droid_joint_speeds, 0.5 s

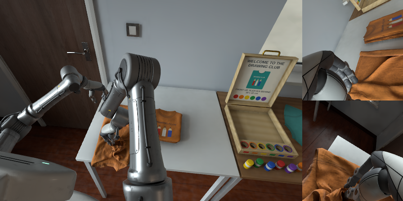R joints 126 17 -135 106 -154 -7 -86, 494 23 55, -1 -18 -98, 10 98 -18, 0, tips 18 46 135, 26 58 137, 3 51 135, -11 50 131. L joints 53 41 -31 102 68 -81 1, 695 146 164, 0 0 -100, -60 80 0, 32, tips 15 -26 134, 25 -75 136, 6 -75 135, -11 -75 132. Torso joints 633. Base. Camera 25 -223 863, 71 7 -70, 13 -99 4

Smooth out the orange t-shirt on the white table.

[0.08, -0.25, -0.05, -0.09, -0.08, -0.04, 0.27, 1.00, 0.000, 0.000, 0.000, 0.000, 0.000, 0.000, 0.000, 0.000, 0.000, 0.000, 0.000, 0.000, 0.00, 0.00, 0.00, 0.00, 0.00, 0.00, 0.00, 0.69, 0.000, 0.000, 0.000, 0.000, 0.000, 0.000, 0.000, 0.000, 0.000, 0.000, 0.000, 0.000, 0.000, 0.000, 0.000, 0.000]
